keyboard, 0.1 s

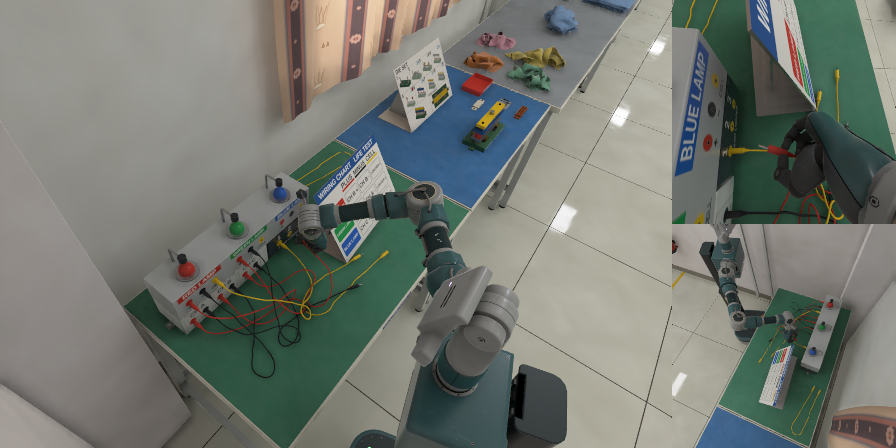R -58 1125 874, -54 83 8, 78 47 41, 0, tips 17 35 106, 19 56 108, 6 45 63, -10 43 56, -22 42 51. Base. Camera 1249, 4 76 65, 100 -5 0

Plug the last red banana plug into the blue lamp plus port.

> a7 r1 w10 q4 j1 thumb 0 1 -1 index 0 -1 -1
